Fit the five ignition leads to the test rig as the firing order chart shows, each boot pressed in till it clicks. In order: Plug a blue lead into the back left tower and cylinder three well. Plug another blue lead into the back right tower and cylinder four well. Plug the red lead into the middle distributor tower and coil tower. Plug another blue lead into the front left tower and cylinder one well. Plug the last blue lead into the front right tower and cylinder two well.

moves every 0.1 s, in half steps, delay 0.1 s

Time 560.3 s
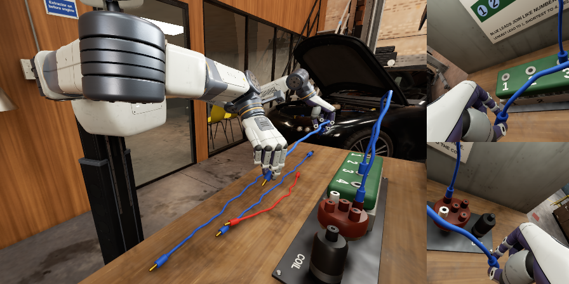C517 R535552358505600502536500407004t514532624i517556626m506545563r490543555l478542550e473493317 L607548441499600494403500523001t515465623i516441624m507455563r490457556l478458551e525525504

R542486463511510466500 L476488396465490508500
R548488465511508468500e476504478 L474488395466490506500
R551488468511506468500e481504482 L475490394468492505500
R552488471509506467500 L476488392468494505500
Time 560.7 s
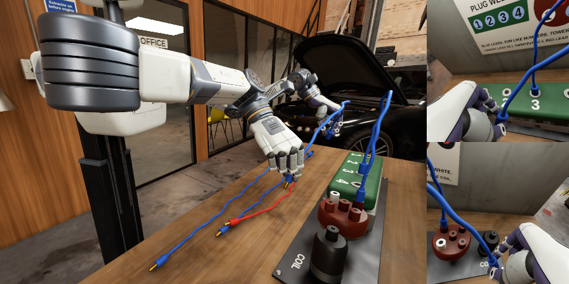C517 R545549350529595509530500404004t514532624i517557626m506545563r490543555l478542550e467494311 L602545419495595470401500516001t515465623i516441624m507455563r490457556l478458551e526529495

R553492474509506467500t504519494i502482493r500500501 L476492392468496505500e496518449
R558496473509504467500t504522492i503479491 L477496394466496504500
R564502478509504465500t504525490i504476489 L482504397464496505500
R569512484510504463500t504528489i505473487 L490514399462496504500
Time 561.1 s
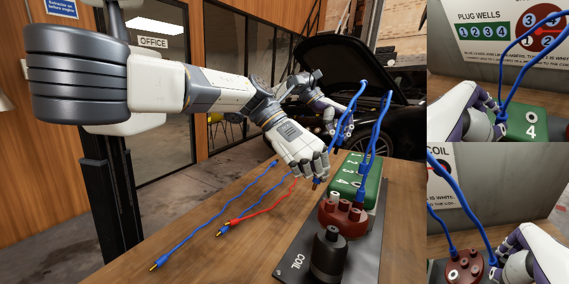C517 R557547345550586514526500404004t515532624i516557626m506545563r490543556l478542550e465497308 L597543396494585448401500513001t515465623i516441624m507455563r490457556l478458551e525533484

R570522486509502467500t505530487i506470485e512536513 L504522412466496504500
R567530483507502471500t505531487i506468484e515534517 L518532427471498502500
R550536483503502482500e510526513 L523534451482498502500
R529538486 L519536473
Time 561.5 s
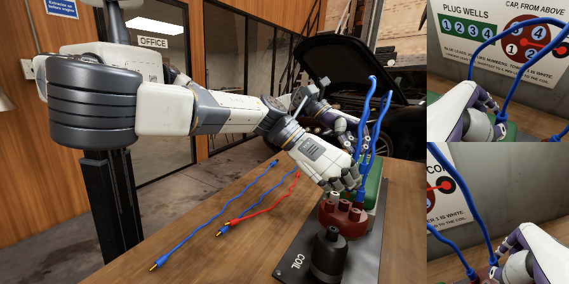C517 R571551342567572517524500403003t515533624i516556626m506545563r490543556l478542551e466504310 L598547378492572431401500511001t515465623i516441624m507455563r490457556l478458551e522538472

R512524492 L510522491
Rt504524491i505476489r500500499
Rt502516495i503484494m500501499
Rt502515495
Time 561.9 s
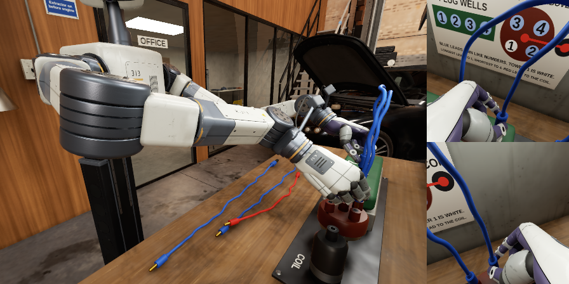C517 R574556340568571517524500403003t515532624i516557626m506545563r490543556l478542550e467507312 L600551376492571430401500510001t515465623i516441624m507455563r490457556l478458551e522539469

Ri503484494 L502500501
Rm500500501
hold
hold
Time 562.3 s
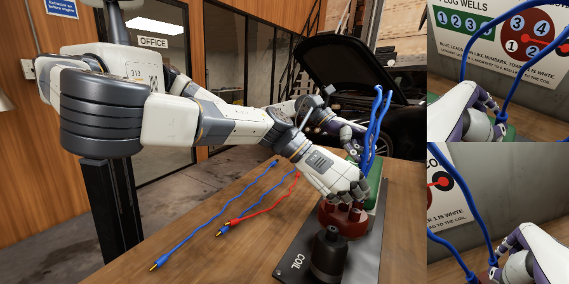C517 R574556340568571517524500403004t515532624i517557626m506546562r490543556l478542550e467507312 L600551376493571430401500510001t515465623i516441624m507455563r490457556l478458551e522539469

hold
R499498502
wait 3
Lt504475489i504523490
hold
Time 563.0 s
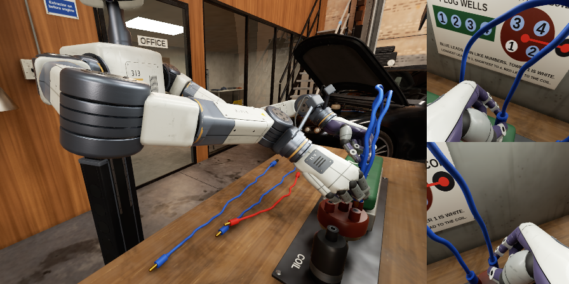C517 R574555340568571517524500403004t515532624i517557626m506546563r490543556l478542550e468507312 L600551376493571430401500510001t515465623i516441624m507455563r490457556l478458551e522539469

hold
R498502499 L499500502
R499506497502500501500 L497500501
R499506497501500503500 Lt505477490i501524488
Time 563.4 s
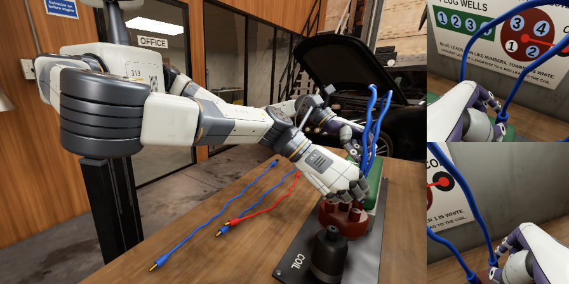C517 R574555340568571517524500403004t515532624i517557626m506546563r490543556l478542550e467507312 L600551376493571430401500510001t515464622i519441624m507455563r490457556l478458551e522539469

hold
hold
hold
hold
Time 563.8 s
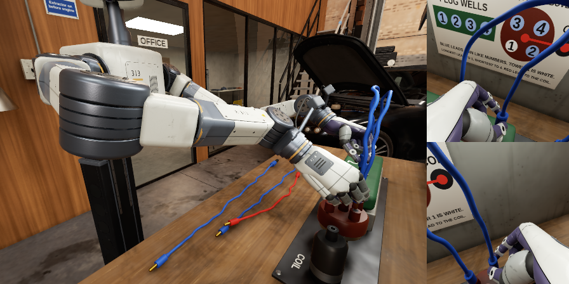C517 R574556340568572517524501403004t515532624i517557626m506546563r490543556l478542550e467507312 L600551376493571430401500510001t516464623i517441624m507455563r490457556l478458551e522539469

hold
hold
hold
R501500498 L499506502
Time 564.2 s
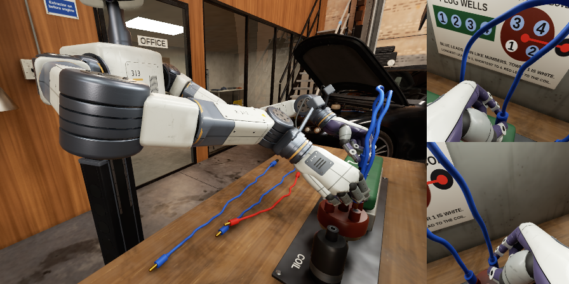C517 R574556340568572517524501403004t515532624i517557626m506546563r490543556l478542550e467507312 L600551376493571430401500510001t516464623i517441624m507455563r490457556l478458551e522539469

R499502497 L500512504
R499504497 L500518504
R500506500 L499520502
R500508500 L500520500
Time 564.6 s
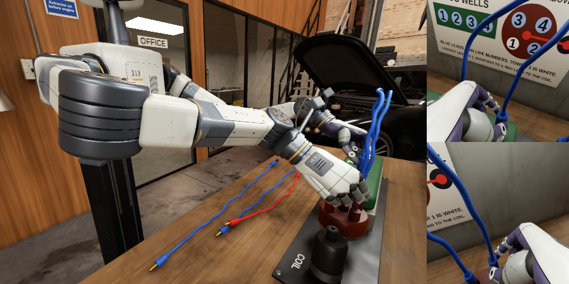C517 R574557340568572517524501403004t515532624i517557626m506546563r490543556l478542550e467507312 L600554376493571430401500510002t516464623i517440624m507455563r490457556l478458551e521540469

R500512500 L501516498
L500510500
hold
hold
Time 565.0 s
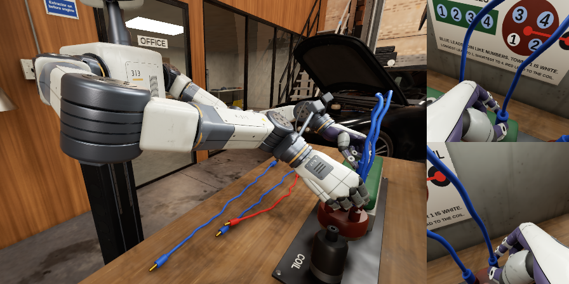C517 R574558340568572517524501403004t515532624i517557626m506546563r490543556l478542550e467508312 L600557376493571430401500510003t517465623i517439624m507455563r490457556l478458551e520541469

L500502500500500500500
hold
hold
hold
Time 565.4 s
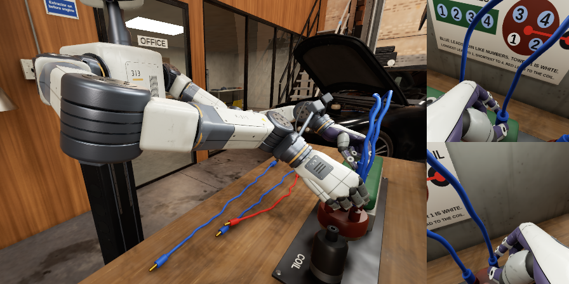C517 R574558340568572517524501403004t515532624i517557626m506546563r490543556l478542550e467508312 L600557376493571430401500510005t516467623i517438625m507455563r490457556l478458551e520541469

hold
hold
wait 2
R500510500499500502500 L501514498
R502520501500500504500 L501530498502500501500
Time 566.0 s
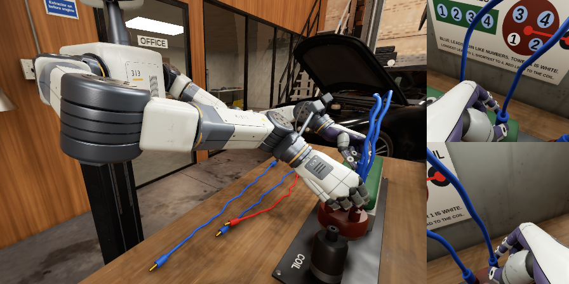C517 R574558340568572517524501403004t515532624i517557626m506546563r490543556l478542550e467508312 L600557376493571430401500510005t516467624i517438625m507455563r490457556l478458551e520541469

R502528501500500506500t500517495i502482493 L499544497504500501500
R504532501500500506500t500520493i503479491 L501546498
R503534499500500506500t501523492i504477490 L501552498504500501500
R502538501t501526490i505474488e504504506 L501554498
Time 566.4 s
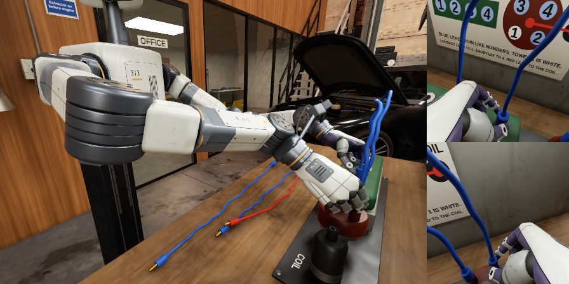C517 R574561340566573517524500403004t515532624i516556626m506546563r490543556l478542550e468509313 L600562376493571430401501510005t518467624i517438625m507455563r490457556l478458551e519542468

R503542499t501529488i505472486e504508506 L501560498
R504542500t501531486i505469483 L501554496
R503538499t503531487 L501546498
R503540499 L501546498t499474488
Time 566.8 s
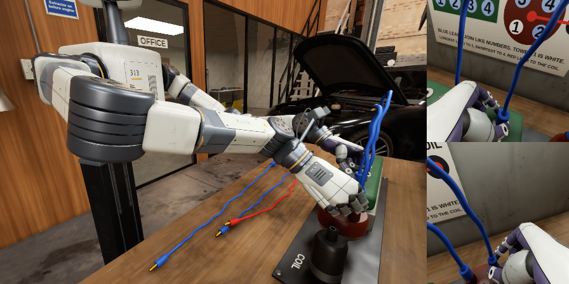C517 R574562340566573517524500403004t517533624i517556626m506546563r490543556l478542550e469510314 L600566376494571430401502510005t519467623i517438624m507455563r490457556l478458551e518543468

hold
R504534500 L501542498
R504524500 L501528498
R504512500 L501514498
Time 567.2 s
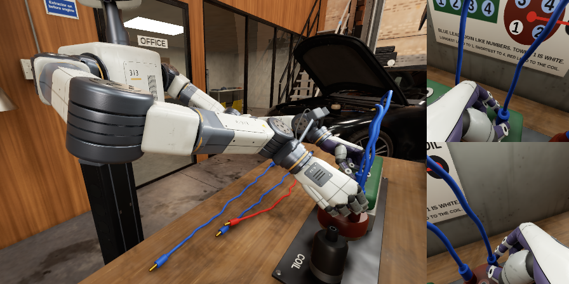C517 R574563340566573516524500403004t518533624i517556626m506546563r490543556l478542550e469510314 L600566376494571429401502510005t520466623i517438624m507455563r490457556l478458551e518544468

R504504500 L501502498
R503498499 L501496498e507490505
R502498501 L500496500
L500496500
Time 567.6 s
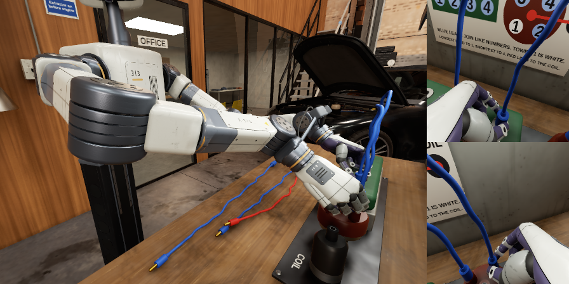C517 R574562340565574517524501403004t516532624i517556626m506546563r490543556l478542550e469509313 L600565376493572431401500510005t517467623i517438624m507455563r490457556l478458551e519543468

R500500500t504528489i505471486 Lt503473489
Rt504526490i505473487
Rt503519494i503481492m500500499
R500500500t503515495i503484494
hold
Rt501508498i501492497 L500500500t502486495i502514495
Rt499500500i499500500m500500501 Lt500500499i500501500
Rt500498500i499502500 Lt500502500i500498500
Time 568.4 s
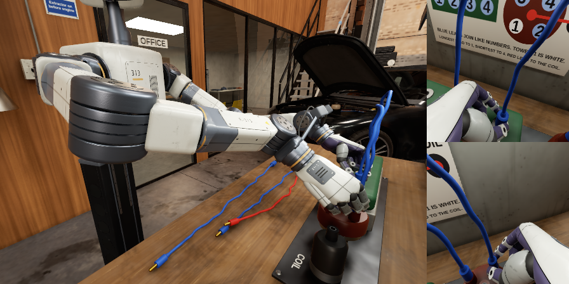C517 R574562340564575517524501403005t516531624i517557626m506546562r490543556l478542550e469509313 L600565376493572431401500510006t517467623i516438624m507455563r490457556l478458551e519542468

Rt500496500i499504500 Lt500504500i500496500
Rt500493500i498509499m500500502r500499502l500499501
Rt500496500i499508499m500497504r500498506l501498505
Rt500501500i500505500m500499504r500499504l500499504 Lt499503500m500501505r500502504l500501504
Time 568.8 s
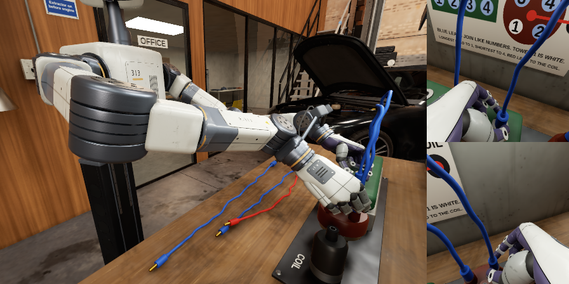C517 R574562340564575517524501403012t515527625i515562626m506546563r490543556l478542551e469509314 L600565376493572431401500510012t517471623i516434624m507455563r490457556l478458551e519542468

Ri500501500m500499507r500497504l501498504 Lt499503501i499499501m500502507l500501503
Rr500498504l500499504 Li499498501m500501508r500502507l501502506
Rm500500505l501499504 Lt499501501m500500506r500500504l500500503
Lm500499504r500500504l500500503
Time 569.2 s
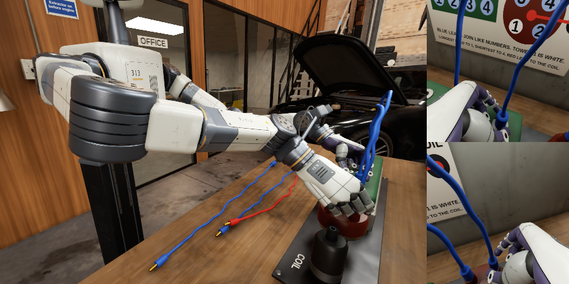C517 R574562340564575517524501403013t515527625i515567626m506543571r490539562l479539556e469509314 L600565376493572431401500510015t516475624i516432625m507457570r490459560l478460555e519542468

Rm500500502r500501502l500500502 Ll500500502
Rl500500501 Lr500500502
R498498499 L501498503m500500501r500500502
R484482496 L502482518l501500501
